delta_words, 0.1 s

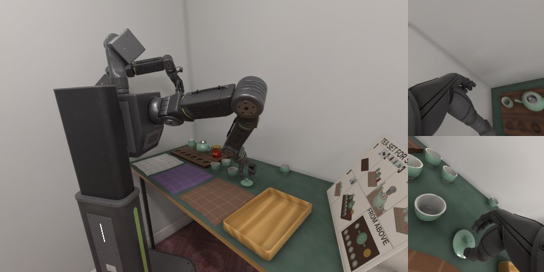R 178 438 815, 0 100 0, 86 0 52, 38, tips 13 14 105, 20 64 105, 5 65 105, -8 34 56, -18 33 50. L -161 44 1256, 0 100 0, -30 0 -95, 81, tips 13 10 103, 18 -89 104, 3 -90 105, -11 -90 102, -24 -88 86. Base. Camera 483, -2 27 96, 100 6 0

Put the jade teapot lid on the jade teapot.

R down 10 close 1t500500500i500500500m500500500r500500500l500500500 L right 0 tipaway 0 B500500500
